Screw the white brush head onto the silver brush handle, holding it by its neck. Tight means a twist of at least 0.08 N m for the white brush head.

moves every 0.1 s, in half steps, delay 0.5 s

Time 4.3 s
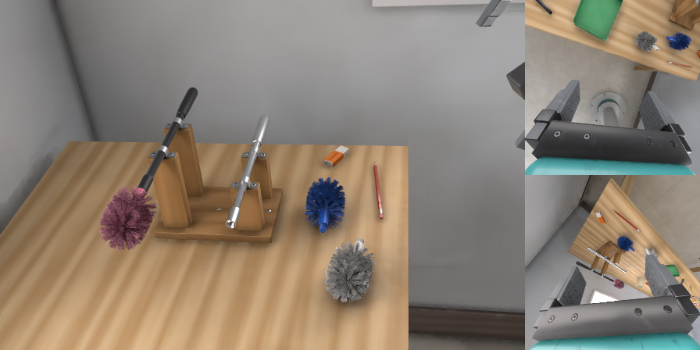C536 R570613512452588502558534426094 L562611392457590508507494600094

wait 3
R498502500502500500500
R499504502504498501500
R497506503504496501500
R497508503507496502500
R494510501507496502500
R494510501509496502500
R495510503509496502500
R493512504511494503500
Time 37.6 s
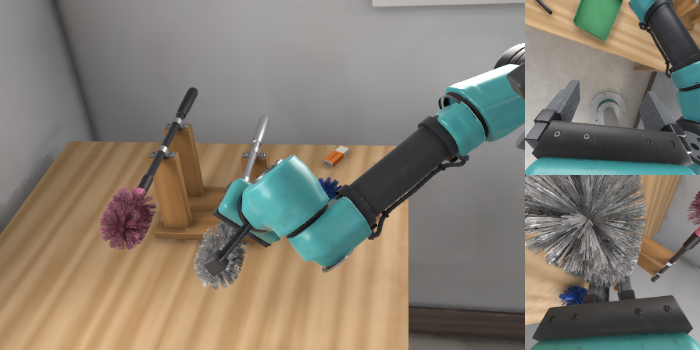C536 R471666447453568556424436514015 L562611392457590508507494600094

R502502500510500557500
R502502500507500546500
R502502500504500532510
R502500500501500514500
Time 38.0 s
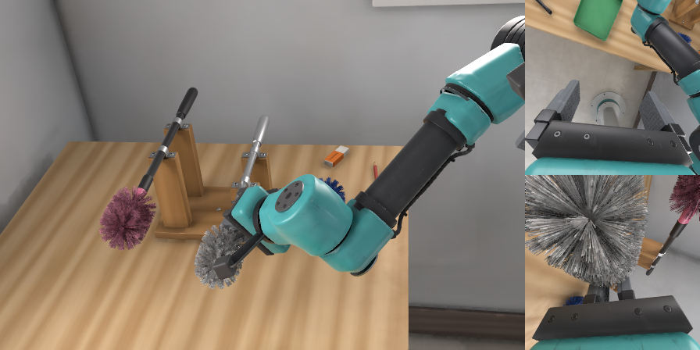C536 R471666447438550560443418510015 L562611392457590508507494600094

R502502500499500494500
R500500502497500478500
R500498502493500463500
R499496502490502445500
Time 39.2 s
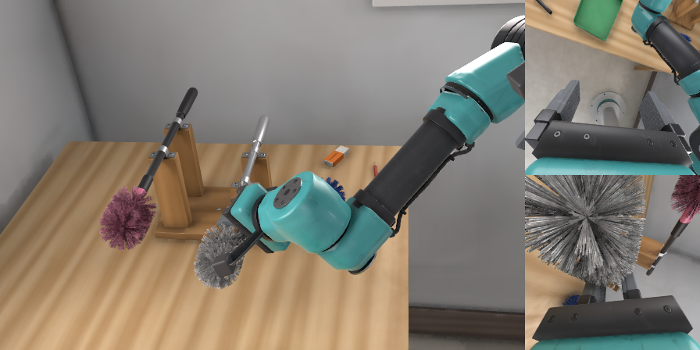C536 R471666447445559558434426512025 L562611392457590508507494600094

R500500500506500523500
R500502502508500539500
R500502502509500553500
R500502502511500561500
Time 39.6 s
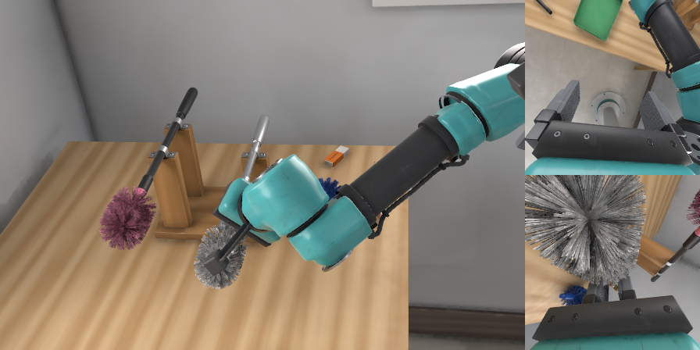C536 R471665447454569556423438514015 L562611392457590508507494600094

R500502502512500563500
R500502500509500553500
R500502500506500540500
R500502500503500520500
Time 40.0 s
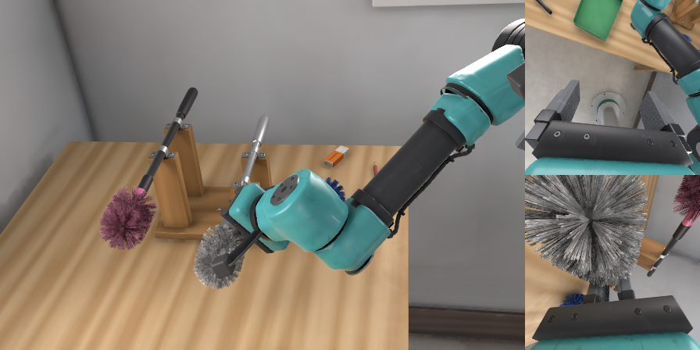C536 R471666447440554559439421511015 L562611392457590508507494600094

hold
hold
R500500500498500500510
R500500500499500496500
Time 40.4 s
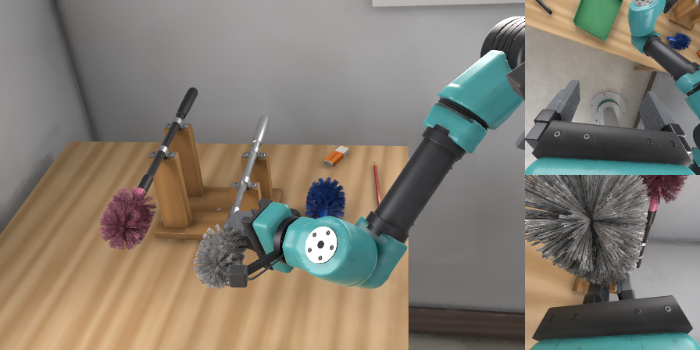C536 R472666446424520562477403504015 L562611392457590508507494600094

R500500500496500484500
R500498502495500470500
R500498502492500452500
R500494502489500439500
R500494498488500437500
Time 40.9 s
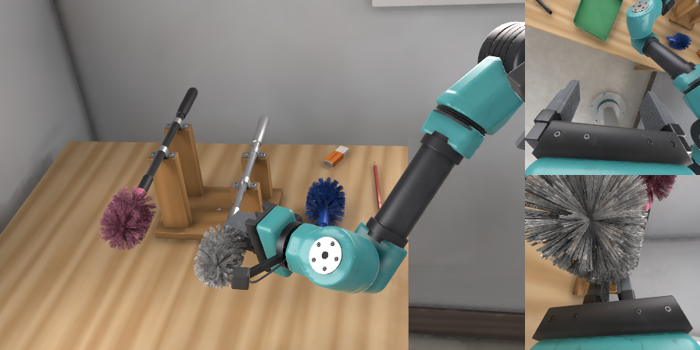C536 R472666446423515562483402503015 L562611392457590508507494600094

R498498499488500443500
R499500496491500455500
R500500498494500468475
R500502498498500484500
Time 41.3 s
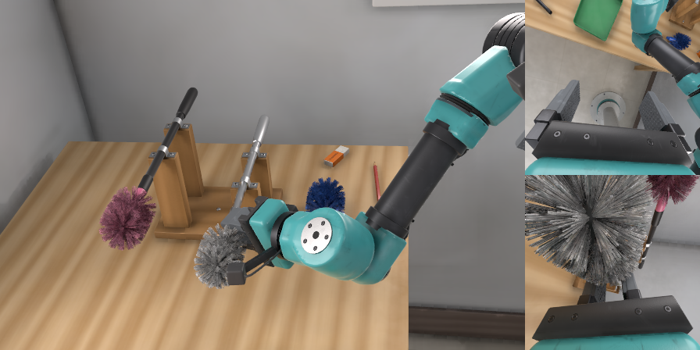C536 R472666447431539561456411508025 L562611392457590508507494600094

hold
R500500500502502508500
R500500500504502517500
R500500502506500533500
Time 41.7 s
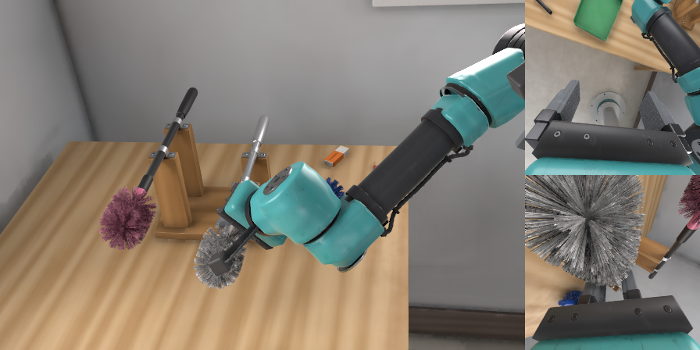C536 R471665447452567556426435514025 L563611392457590508507494600094

R502500501508500548500
R502502501510500557500
R502502501510502564500
R502502500508500558500
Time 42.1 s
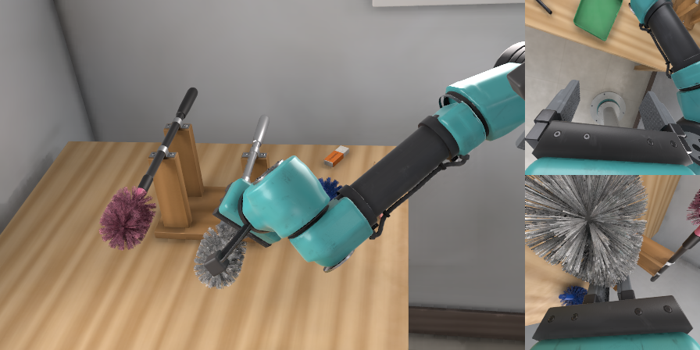C536 R471666447452567557426435514015 L563611392457590508507494600094

R502502500507500546510
R502502500505500528500
hold
R500500502498500492500
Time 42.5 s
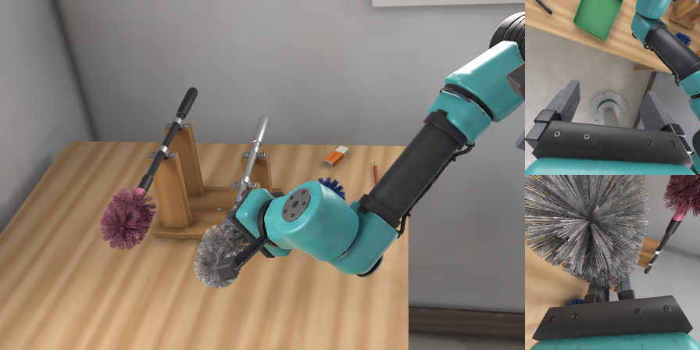C536 R471666447434545560450414508015 L562611392457590508507494600094

R500498500494500477500
R500496502492502459500
R499496502490502443500
R498496500488500437500
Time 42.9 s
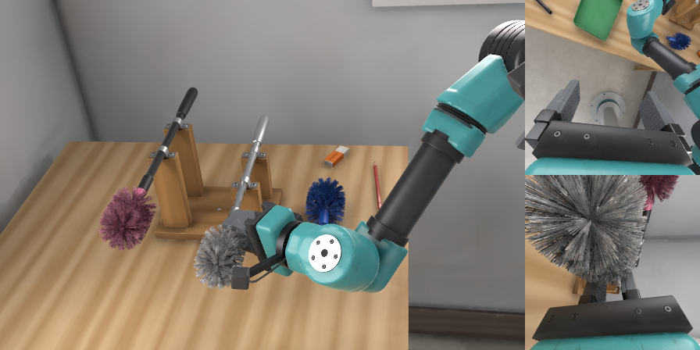C536 R472666446423515562482402503025 L562611392457590508507494600094

R498498499489500439500
R499500496489500449500
R501500496493500463500
R500500498497500478475
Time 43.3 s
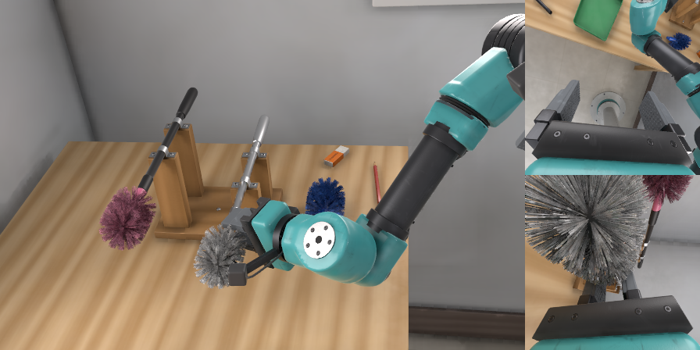C536 R472666447429535561461408507025 L562611392457590508507494600094

R500500498498500490500
R500500500500500502500
R500500502503500514500
R500500502507500527500
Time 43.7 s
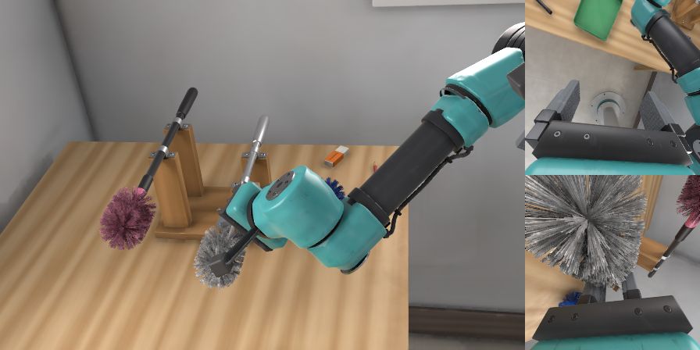C536 R471665447450565557427433514025 L563611392457590508506494600094

R500500502509500543500
R500502502510500555500
R500502502511500559500
R502502501511500559500
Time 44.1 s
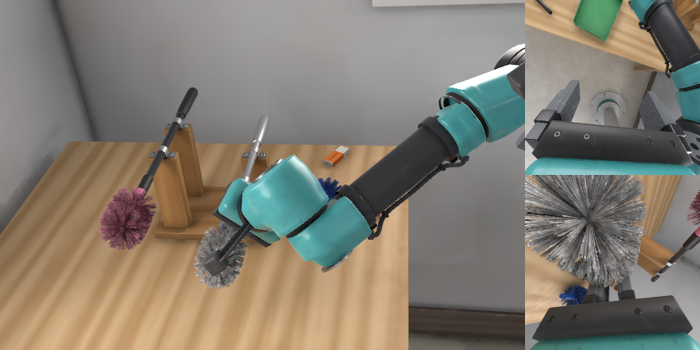C536 R471665447453568556424436514015 L563611392457590508507494600094

R502502501509500551500
R502502501505500536510
hold
R500502500500500498500
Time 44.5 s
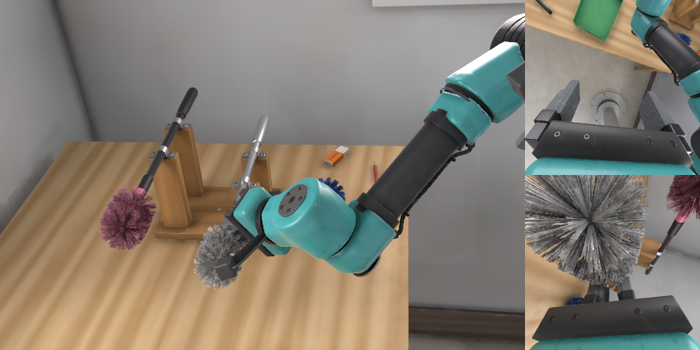C536 R471666446433544560451413508015 L562611392457590508507494600094

R500498500496500483500
R500498502494500467500
R500496502491502449500
R500496500488502437500
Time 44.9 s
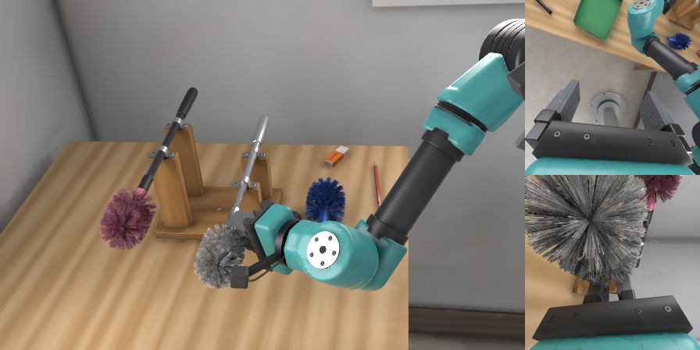C536 R472666447423516562482402503023 L563611392457590508507494600094

R500496498488500437500
R498498499490500445500
R497500497492500459500
R500500498493500471500
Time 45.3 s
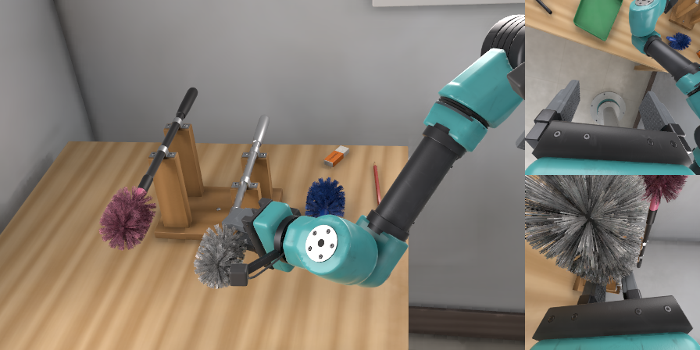C536 R472666447427531561465407506025 L562611392457590508507494600094

R500500500496500484500
hold
hold
hold
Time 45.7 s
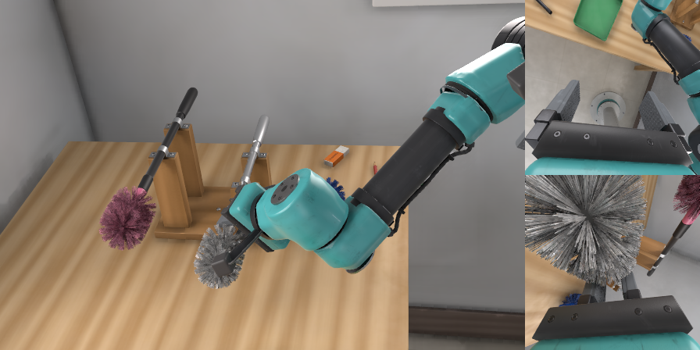C536 R471665447449564558429431513025 L562611392457590508506494600094

R501500498502500501475
R501500498501500504500
R500500500502500510500
R500502502505500519500
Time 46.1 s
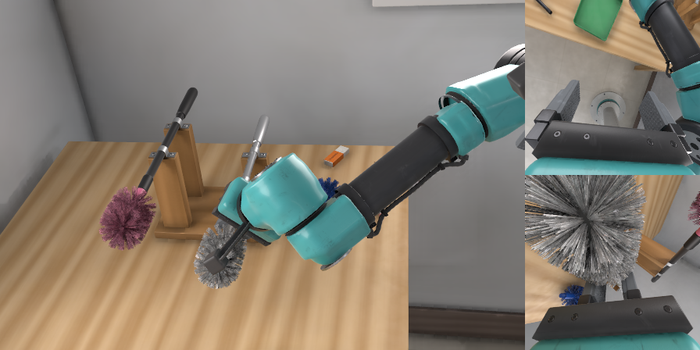C536 R471665447455570556422439515025 L562611392457590508507494600094

R500502502507500535500
R500502502508502549500
R500504502511502559500
R501504504510500564500
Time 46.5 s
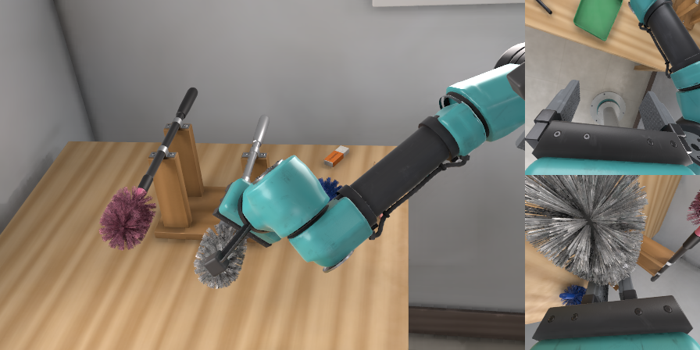C536 R471665446454569556423438514016 L562611392457590508507494600094

R500504502508500556500
R500502502506500542510
R500502502504500524500
R500502502500500506500
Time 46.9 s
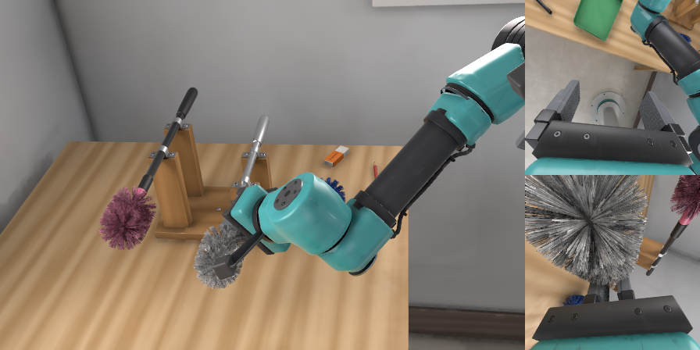C536 R472666446436548560446416509014 L562611392457590508507494600094

R500500500497500488500
R500498502495500472500
R500496502491502455500
R500496502489502441500
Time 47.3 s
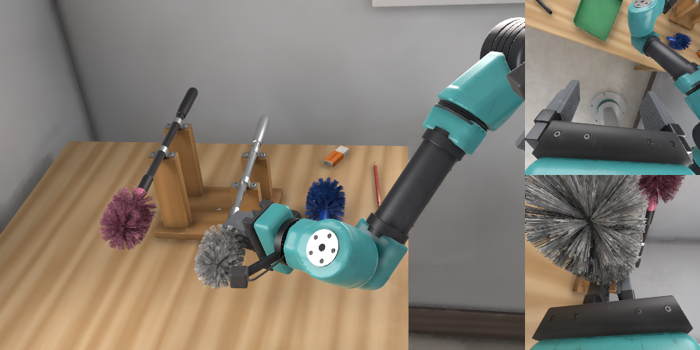C536 R472666446423518562479402503019 L562611392457590508507494600094

R500496498488500437500
R498498499489500441500
R499498496490500453500
R500500498494500467476
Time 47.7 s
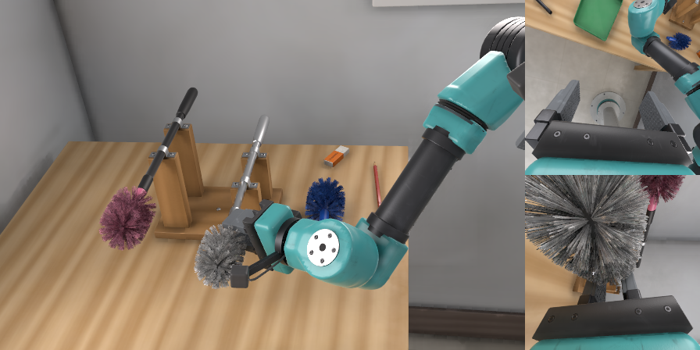C536 R472666447426528561468405505024 L562611392457590508507494600094

R500500498495500481500
hold
R500500498501500506500
R500500500504500516500
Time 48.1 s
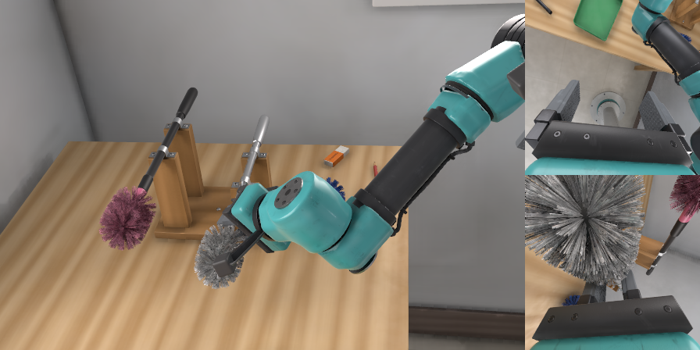C536 R471665447444559558434426512024 L563611392457590508507494600094

R500500500507500529500
R502502500509502545500
R502502500510500555500
R502502500510500564500
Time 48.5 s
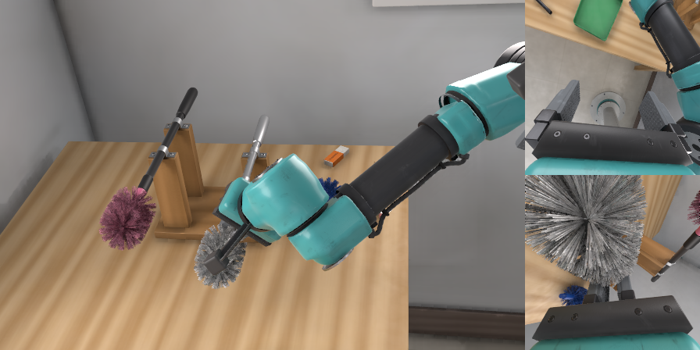C536 R471665447455570556423438514015 L562611392457590508507494600094

R502502500509500560500
R502502500508500548500
R500502500504500532510
hold
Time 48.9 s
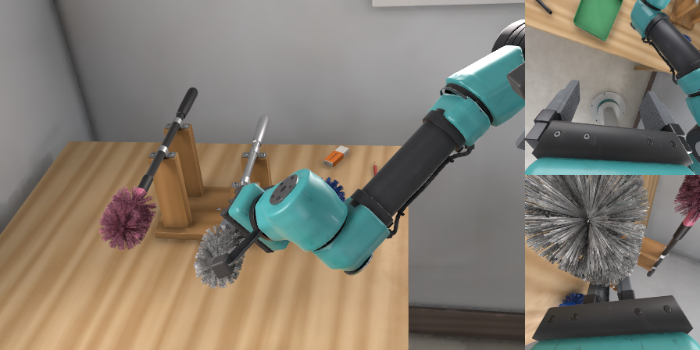C536 R472666447438551560443419510015 L562611392457590508507494600094

R500502500499500494500
R502500500497500478500
R502498501493500463500
R501496504491500447500
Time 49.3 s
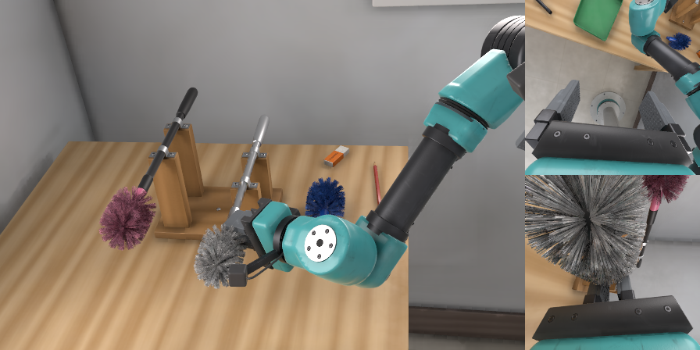C536 R472666447424521562476403504015 L562611392457590508507494600094

R498494500488500437500
R497496497487500437500
R499498496489500447500
R500500498492500461500
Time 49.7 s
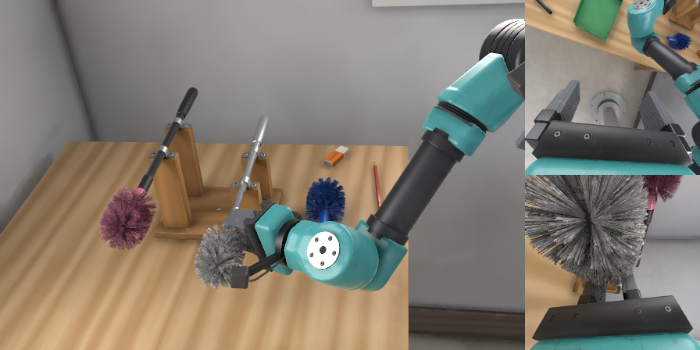C536 R472666447425525562472404505025 L562611392457590508507494600094

R500500500496500474476
hold
R500500498500500500500
R500500500503502512500
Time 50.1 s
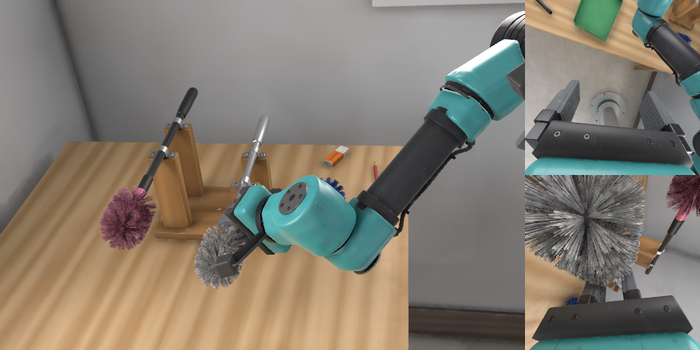C536 R471665447444560558433426512025 L562611392457590508507494600094

R500500500506502523500
R500502502508500539500
R500502502509500553500
R500504502511500559500
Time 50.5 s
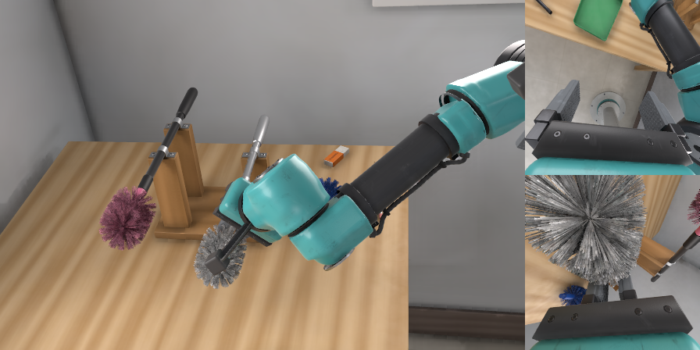C536 R471665447454569556423438514016 L562611392457590508507494600094

R500504502511500561500
R500502500509500553500
R500502500505500538500
R500502500503500520500
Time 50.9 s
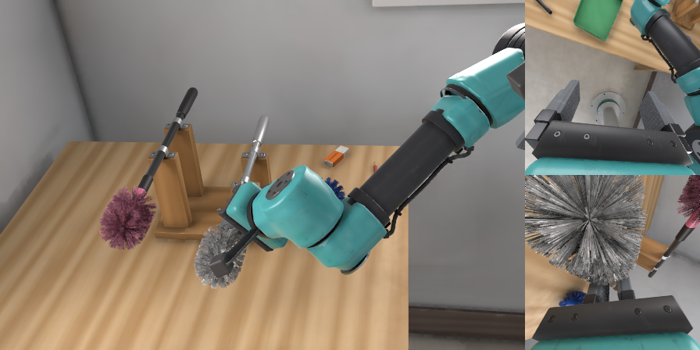C536 R471665447443558559435425512015 L562611392457590508507494600094

hold
hold
R500500500500500500510
R500500500499500496500
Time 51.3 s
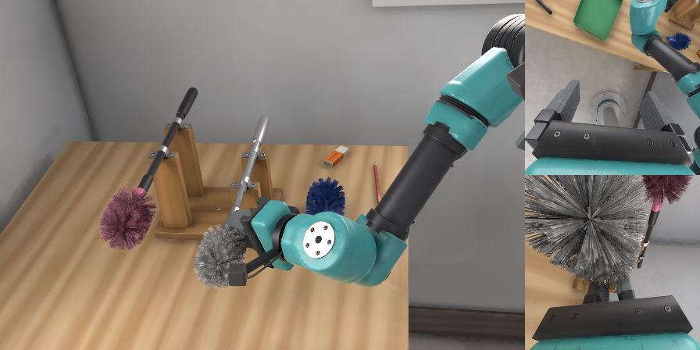C536 R472666447424520562477403504015 L562611392457590508507494600094

R500500500496500484500
R500498502495500470500
R500496502492500452500
R500496502489500439500
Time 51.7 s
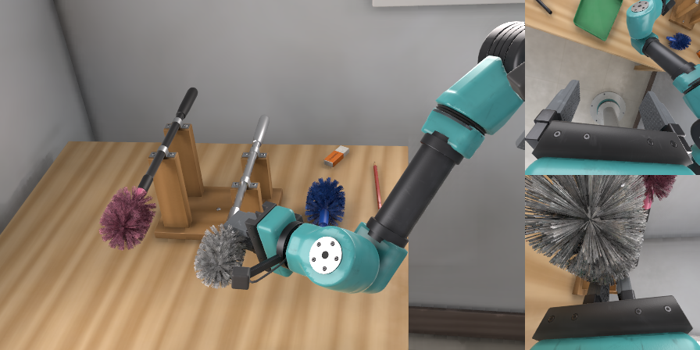C536 R472666447423515562483402503015 L562611392457590508507494600094

R500496498487500437500
R498498499488500443500
R499498496491500455500
R500500498494500468475
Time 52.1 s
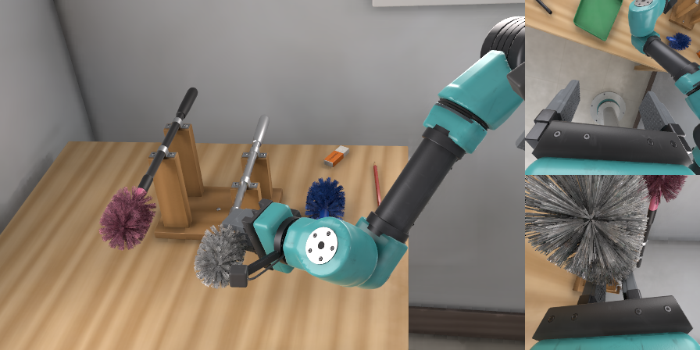C536 R472666447426526562471404505025 L562611392457590508507494600094

R500500498498500482500
hold
R500500500502500508500
R502500500505500519500
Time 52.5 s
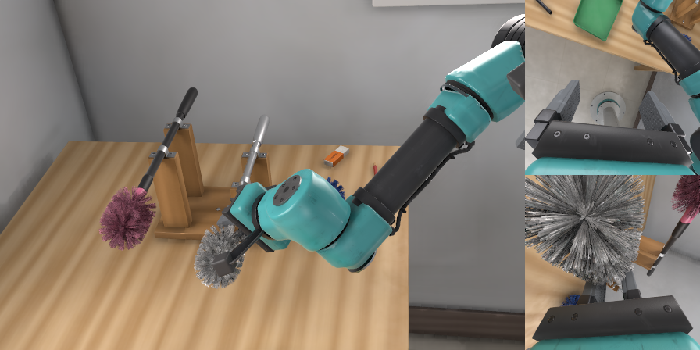C536 R471665447447563557430430513025 L562611392457590508506494600094

R500500500506502533500
R502502501510502547500
R502502501510500557500
R502502501510500564500
